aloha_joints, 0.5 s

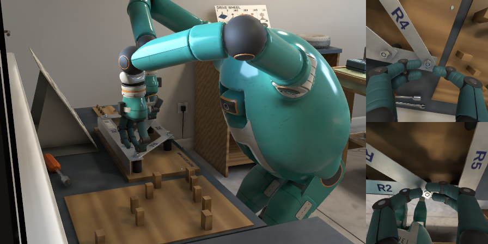R joints 151 65 -116 130 108 -61 166, 390 -126 58, 1 0 -100, 11 -99 0, 10, tips 0 -16 129, 12 5 128, -12 16 130. L joints 139 66 -107 102 -69 73 158, 520 167 70, 0 -1 -100, -18 98 -1, 19, tips 0 19 129, 12 -18 131, -12 -17 130. Torso joints 356. Base. Camera 830 1262 504, -36 -88 -30, -93 37 1
[2.418, 1.156, -1.867, 1.789, -1.202, 1.270, 2.758, 0.15, 0.000, 0.019, 0.129, 0.012, -0.018, 0.131, -0.012, -0.017, 0.130, 2.640, 1.138, -2.033, 2.264, 1.891, -1.067, 2.891, 0.08, 0.000, -0.016, 0.129, 0.012, 0.005, 0.128, -0.012, 0.016, 0.130, 0.356, 0.000, 0.000, 0.000]

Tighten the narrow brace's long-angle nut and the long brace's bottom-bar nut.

[2.418, 1.156, -1.867, 1.789, -1.202, 1.270, 2.754, 0.15, 0.000, 0.019, 0.129, 0.012, -0.018, 0.131, -0.012, -0.018, 0.131, 2.639, 1.139, -2.030, 2.264, 1.892, -1.069, 2.873, 0.14, 0.000, -0.017, 0.129, 0.012, 0.016, 0.131, -0.012, 0.016, 0.130, 0.356, 0.000, 0.000, 0.000]
